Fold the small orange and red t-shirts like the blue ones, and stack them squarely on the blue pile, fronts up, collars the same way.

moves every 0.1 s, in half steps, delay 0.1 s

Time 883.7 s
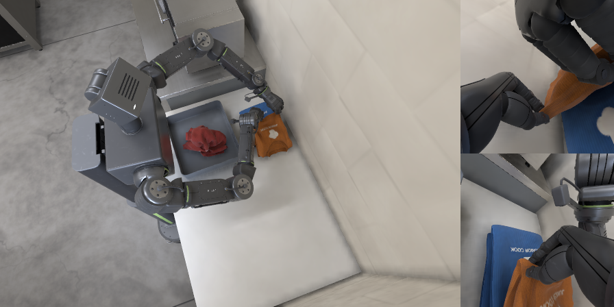C567 R516773412508599506528492595003t512527605i517542605m504542605r489541603l476540592e496728312 L545773423535594499436525573002t513473606i515459605m507459607r489462602l477460592e458693456

R481510545 L483510543
R481514543500502500500e490488549 L483514543
R481516543e492480548 L483516543
R482516541e497472547 L483518543
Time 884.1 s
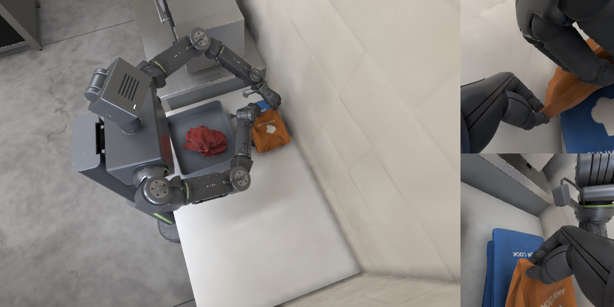C567 R513774419508599506529492595003t512527605i517542605m504542605r489541603l476540592e493727319 L542775430535594499436524573002t513473606i515459605m507459607r489462602l477460592e455694458

R482518539502504499500e495474546 L484518539
R482518539 L484520541500498500500
R485522537505504497500 L484522539
R485522537 L485522537
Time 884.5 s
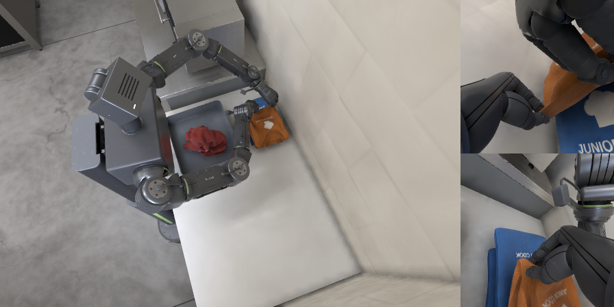C567 R510778427509599507531491595003t512527605i517542605m504542605r489541603l476540592e492724328 L539778437535594499436525573002t513473606i515459605m507459607r489462602l477460592e452698460

R484520531505502497500 L486520532500498500500
R486516523503502497500 L490516524
R491510512 L492510515500498500500
hold
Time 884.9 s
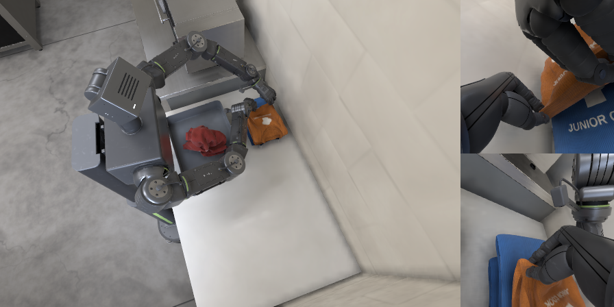C567 R509781431510599508531489594003t512527605i517542605m504542605r489541603l476540592e488725333 L538781442535594499435525572002t513473606i515459605m507459607r489462602l477460592e450701460

L498500501
hold
hold
hold
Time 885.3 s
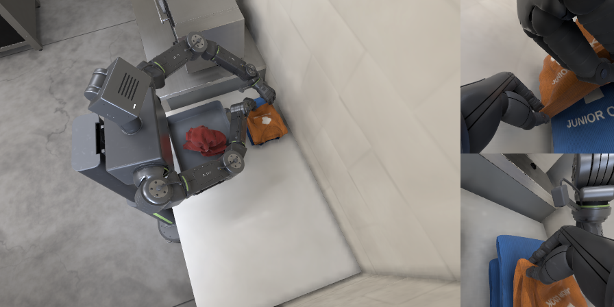C567 R509781432511599508532489594003t512527605i517542605m504542605r489541603l476540592e488725333 L538782442535594499435525572002t513473606i515459605m507459607r489462602l477460592e450701460

L499498498
hold
R497496497 L499496498
R497492497502500499500 L499492498
R497486497 L497484497
R495478497 L497478497500498500500
R495472497503498497500 L494472499
R493468496 L494468501
